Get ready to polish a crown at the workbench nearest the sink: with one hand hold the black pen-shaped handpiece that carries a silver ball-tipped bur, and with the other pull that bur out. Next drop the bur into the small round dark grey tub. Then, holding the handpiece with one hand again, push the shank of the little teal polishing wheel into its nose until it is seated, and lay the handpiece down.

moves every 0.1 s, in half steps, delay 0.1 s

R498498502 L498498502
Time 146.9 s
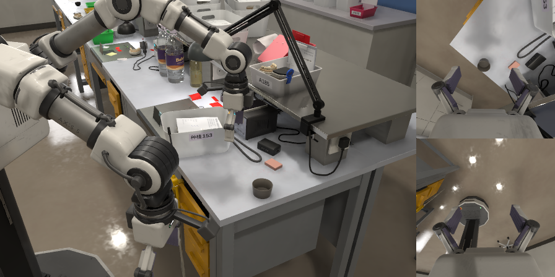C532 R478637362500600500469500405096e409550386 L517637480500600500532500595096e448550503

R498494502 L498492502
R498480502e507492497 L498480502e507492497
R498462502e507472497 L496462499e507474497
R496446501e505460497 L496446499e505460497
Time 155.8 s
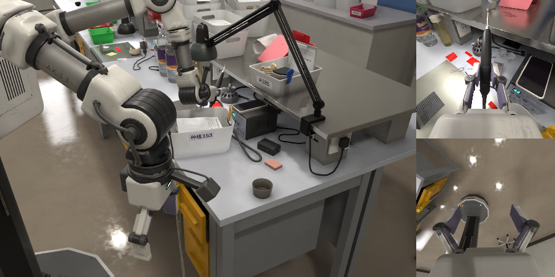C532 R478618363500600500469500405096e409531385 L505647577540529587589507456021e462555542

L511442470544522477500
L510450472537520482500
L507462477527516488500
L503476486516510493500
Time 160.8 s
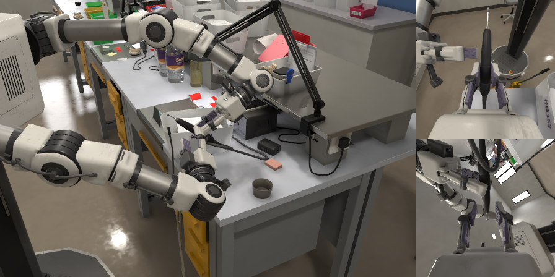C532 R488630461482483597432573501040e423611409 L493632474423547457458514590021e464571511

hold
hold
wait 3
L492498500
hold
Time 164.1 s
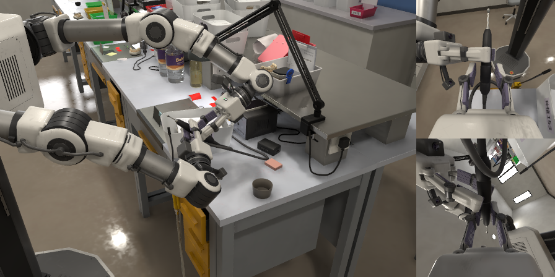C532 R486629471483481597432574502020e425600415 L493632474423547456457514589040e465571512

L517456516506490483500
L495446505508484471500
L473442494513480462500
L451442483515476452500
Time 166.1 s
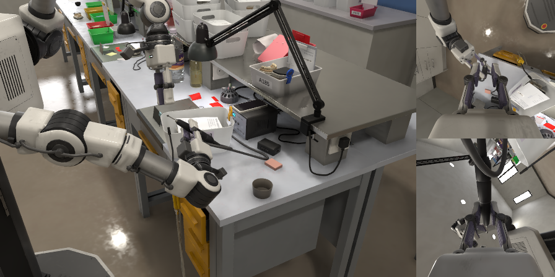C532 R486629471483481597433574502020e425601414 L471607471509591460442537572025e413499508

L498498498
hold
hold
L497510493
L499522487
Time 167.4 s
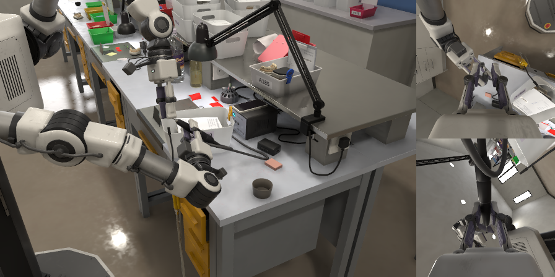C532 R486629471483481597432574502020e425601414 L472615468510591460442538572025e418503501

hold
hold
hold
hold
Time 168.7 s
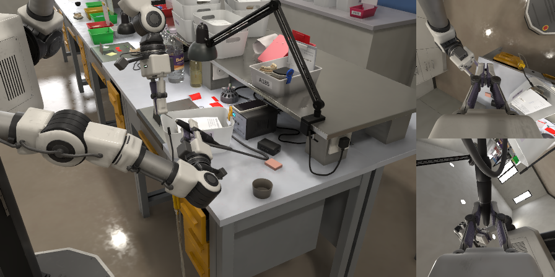C532 R486629471483481597432574502020e425601414 L468611466510591460442538572004e412501498

hold
hold
hold
L515492489496498499500
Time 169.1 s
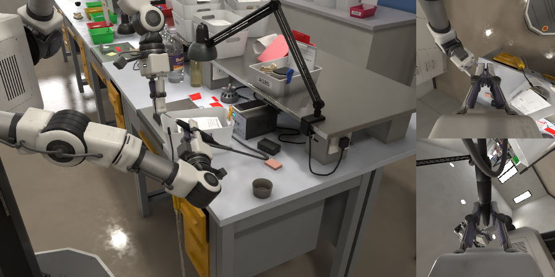C532 R486629471483481597432574502020e425601414 L467611466510591460442538572004e411501498

L537486480492496498500
L568482472490492498500
L591482469486488499500
L604494474485482503500
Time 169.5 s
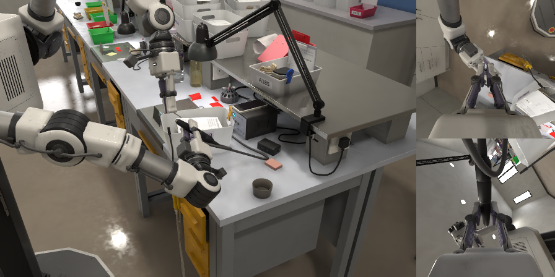C532 R486629471483482597433574502020e425601414 L477608462511589456440541568004e415502500

L606510482484476507500
L599536497485470513500
L588558509487466520500
L581574516489466524500
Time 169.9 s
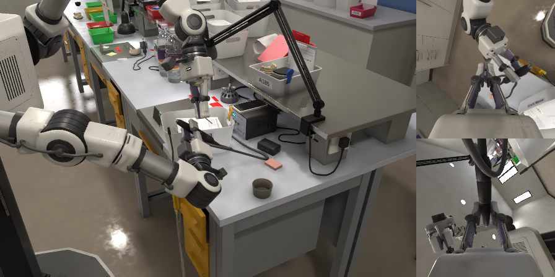C532 R486629471483481597432574502020e425601414 L497612459512586450426542553004e431511504

L579580515489466524500
L579580515489466522500
L579578515489466522500
L576578517489466522500
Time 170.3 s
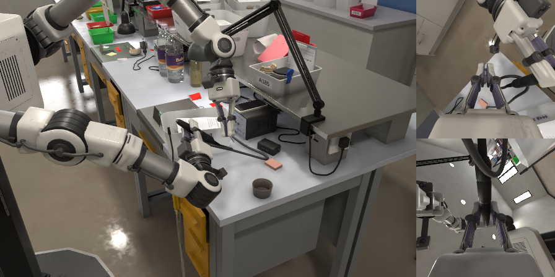C532 R486629471483482597432574502020e425600414 L513628462509584446411531533004e448529509

L576582517489466522500
L571586520489466520500
L565590521491464521500
L557592521491464523500
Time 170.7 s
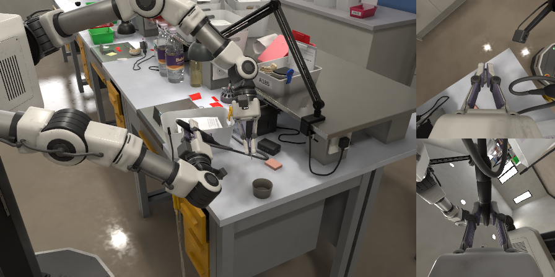C532 R486629471483482597432574502020e425600414 L529644466508581442402517510004e460550512

L547592521491466523500
L533576518492472517500
L519554515495478511500
L507526508497486505500
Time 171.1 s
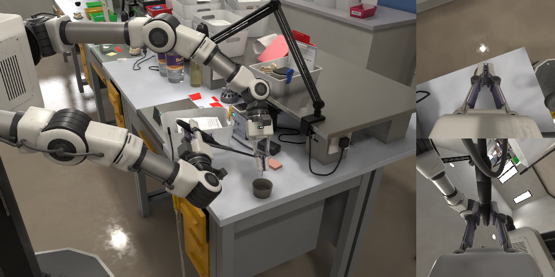C532 R486629471483482597432574502020e425600414 L538661470508579440401502489004e465575514

L500510502
R490494498
hold
L494496499
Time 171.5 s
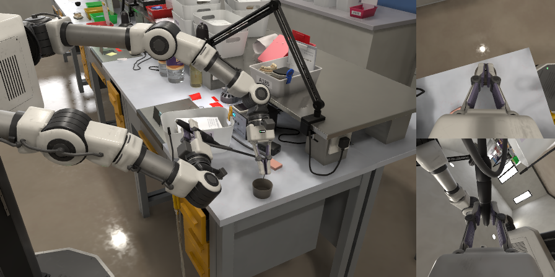C532 R486629471483481597432574502020e425600414 L539664470510579439401501485004e466580514

hold
hold
L494516501
L494536501
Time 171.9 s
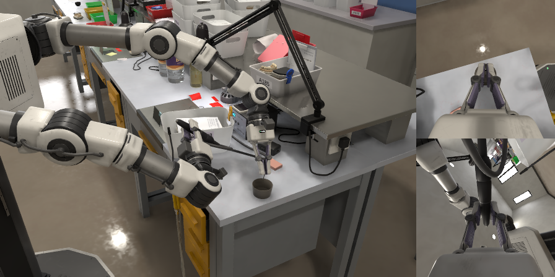C532 R486629471483481597432574502020e425600414 L539664470510579439401501485004e466580514

L494546501500500502500
L496538501
L494528501
L492520500
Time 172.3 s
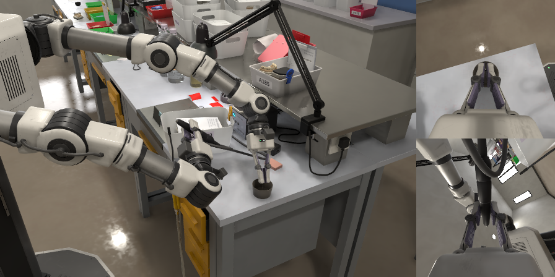C532 R486629471483482597432574502020e425600414 L539672471508579439401499485004e465590514

L492510500
L494502499502500498510
L494496499502500498507
hold
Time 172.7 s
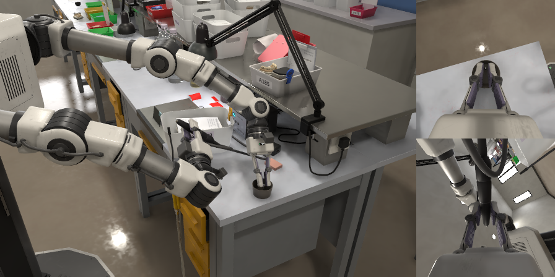C532 R486629471483481597432574502020e425600414 L539675471509579440401500485016e465593514

hold
hold
hold
hold
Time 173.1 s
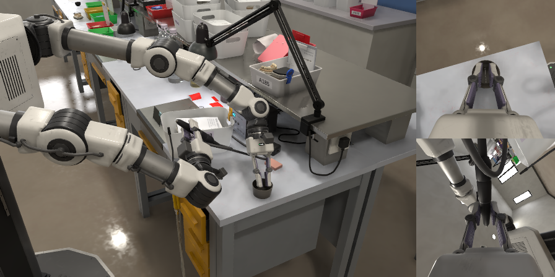C532 R486629471483481597432574502020e425600414 L539675471509580440401500485013e465593514

L492496500
L489494502
hold
hold
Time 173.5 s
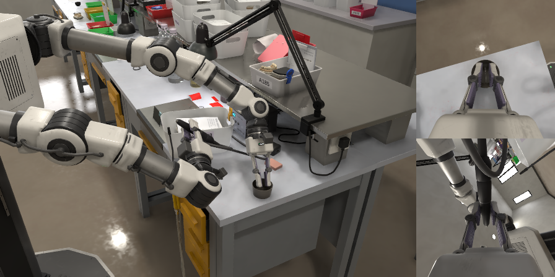C532 R486629471483481597432574502020e425600414 L539674471509580440401500485013e465592514

hold
L494474501
L491452502500502500500
L484432517502510498500
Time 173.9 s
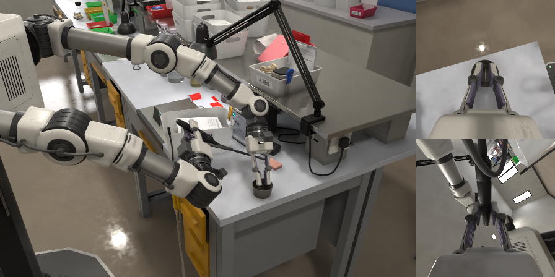C532 R486629471483481597432574502020e425600414 L539672471509579440401500485013e465590514

L471432539508522500500
L459436567515538499500
L446446586519552498500
L439450599521560498500
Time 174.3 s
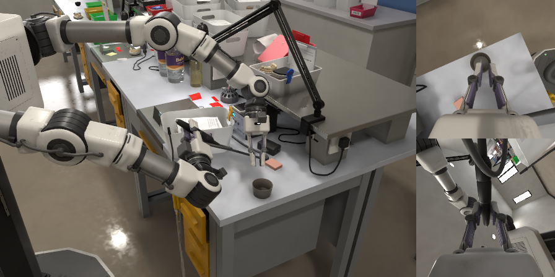C532 R486629471483481597432574502020e425600415 L533660480500583444400502503013e466575518

L437454601523560499500
L436458605525560499500
L434464606524562501504
L432468606524564503500
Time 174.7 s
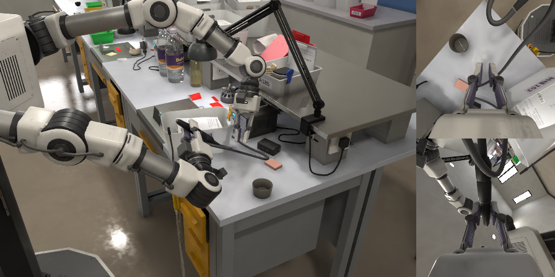C532 R486629471483481597432574502020e425600414 L522652500483590460409501541013e465561527

L431474608524564503500
L431480608524566503500
L431482610525566506500
L433484610525568508500
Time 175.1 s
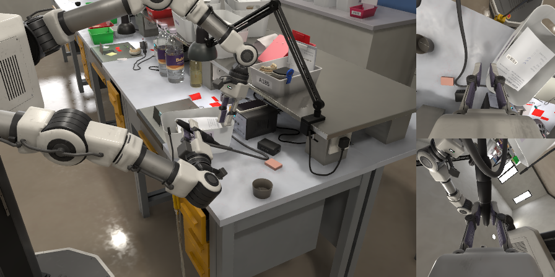C532 R486629471483481597432574502020e425600414 L510648521470594484434492575017e462551534

L437486611525568510500
L438490613523570509500
L440492614523572509500
L442498614522572511500
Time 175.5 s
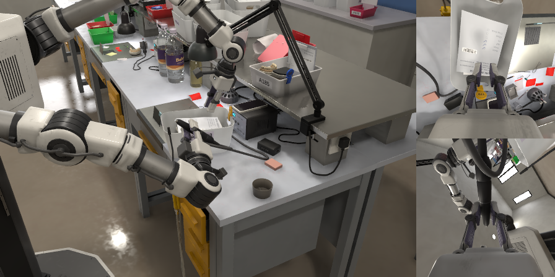C532 R486629471483481597432574502020e425600414 L498646543465593512474478594017e458544543

L446504613522572511500
L448514615522572511500
L453526612522574511500
L455540609522576513500
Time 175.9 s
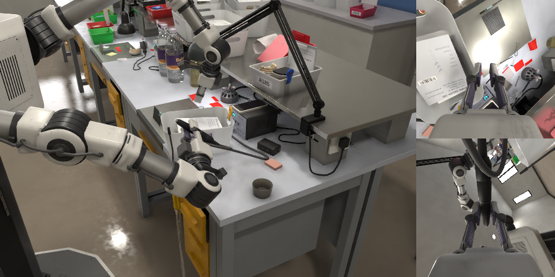C532 R486629471483481597432574502020e425600414 L489648565472588539521466591017e453540554

L461552604521580515500
L466562599521584515500
L472570592523586517500
L481572586525590518500
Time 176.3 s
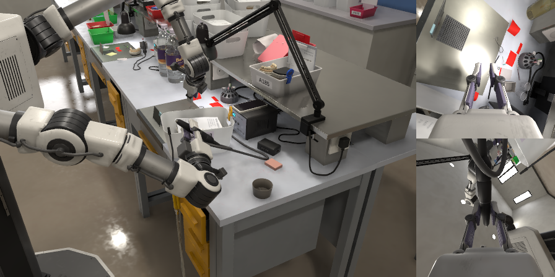C532 R486629471483481597432574502020e425600414 L482659585492579560568460562017e450546569

L495570577525594518500
L513558560523596517500
L529544545524596520500
L546528531531594519500
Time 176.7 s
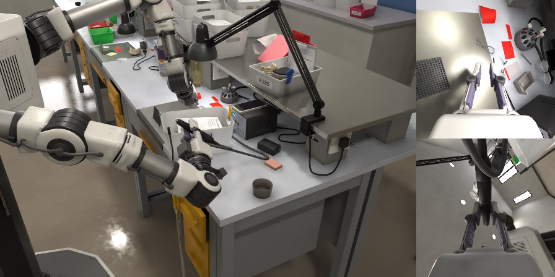C532 R486629471483482597432574502020e425601414 L483672598523570567594465504017e447559582

L555516518535588518500
L554510506536570514500
L544506497530548511500
L526502495520526504500
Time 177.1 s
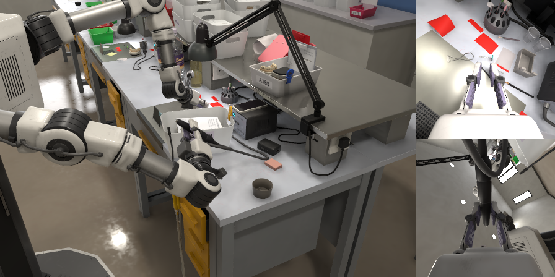C532 R486629471483482597432574502020e425601414 L493676602550560562585482450017e446567585

hold
hold
hold
hold
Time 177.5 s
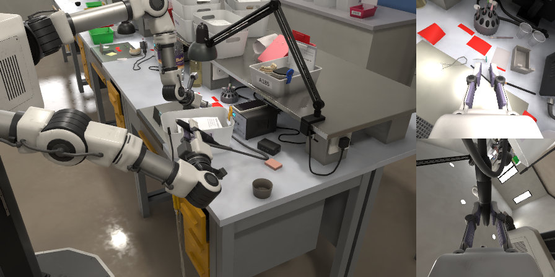C532 R486629471483481597432574502020e425601414 L495676601554557562581486443017e449569582

hold
hold
hold
L500496500
hold
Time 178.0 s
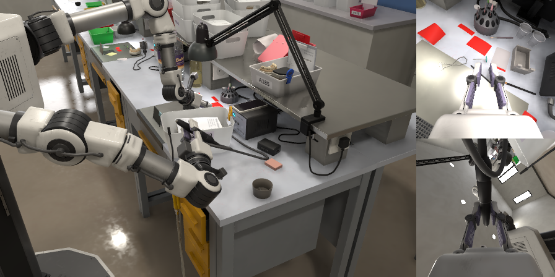C532 R486629471483481597432574502020e425601414 L496676601554557562581486443017e449569582

L500498500
hold
hold
hold
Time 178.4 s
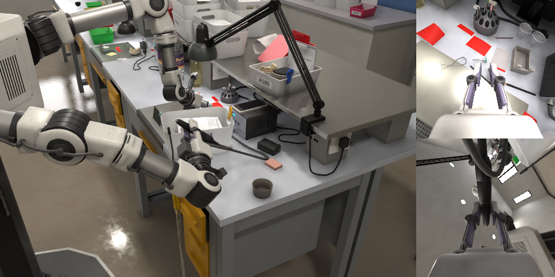C532 R486629471483481597432574502020e425601414 L496676601554557562581486443017e449569582

L510506510503500505500
L522514523506500510500
L525516524506498510500
L518512518505498507500
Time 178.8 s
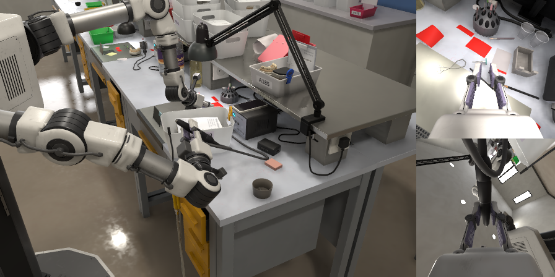C532 R486629471483481597433574502020e425601414 L498678604552558563581489443017e451570580

L512508513
L506506511
L500502508
hold
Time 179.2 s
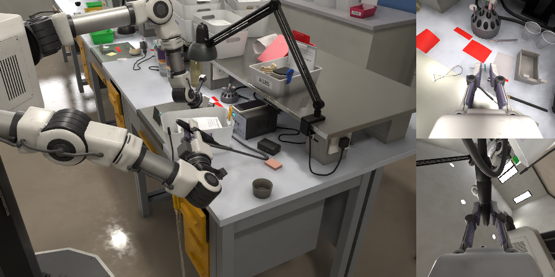C532 R486629471483481597432574502020e425601414 L502681607550558565582493443017e453573577

hold
hold
L498498500
L498498502500500500483
L498498502
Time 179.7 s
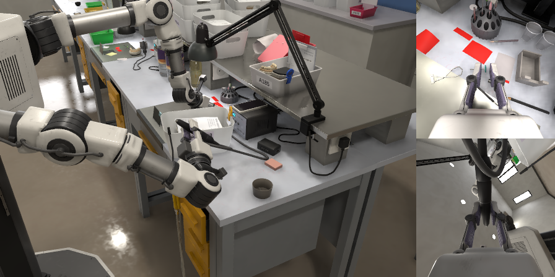C532 R486629471483481597432574502020e425601414 L502681607550558565582493443017e453573577

hold
hold
hold
hold
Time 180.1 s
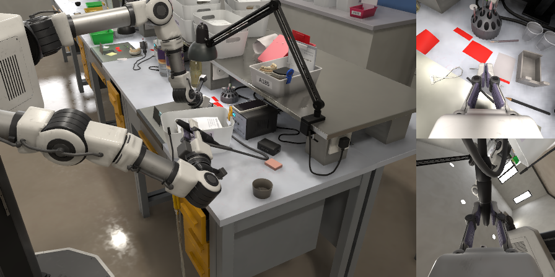C532 R486629471483481597432574502020e425601414 L502681608549558565582493443001e453573577

L493484494
L488472489
L474468486498496500500
L460472485495488497500
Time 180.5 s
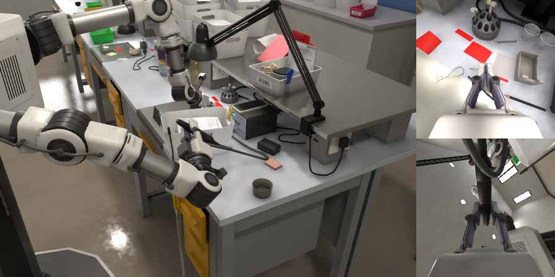C532 R486629471483481597432574502020e425601414 L501678606549558565582493443001e452571579

L432478483487474495500
L406482479481456492500
L391480476481434492500
L391470472488418491500
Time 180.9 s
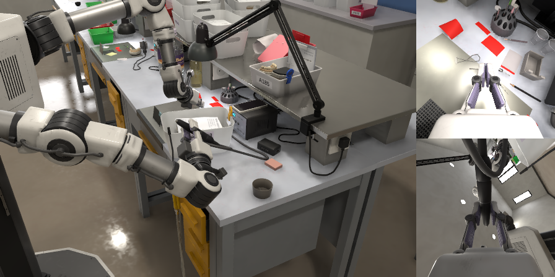C532 R486629471483481597432574502020e425601414 L487674603538563568591485462001e446566585

L407452459495406493500
L426436447500402492500
L442424430502402492500
L451420417502408492500
